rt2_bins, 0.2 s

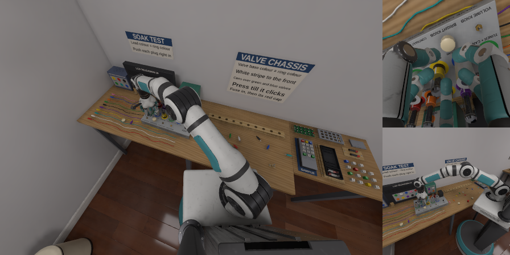R 604 457 160, 0 0 -100, 98 -18 0, 36, tips 0 -26 146, 25 -8 146, 15 21 146, -15 21 147, -25 -8 147. Base. Camera 14 189 857, 55 -1 -84, -2 -100 0

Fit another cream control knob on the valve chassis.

0 115 110 125 128 128 133 188 128 127 128 128 128 128 128 129 128 128 129 128 127 128 128 128 128 128
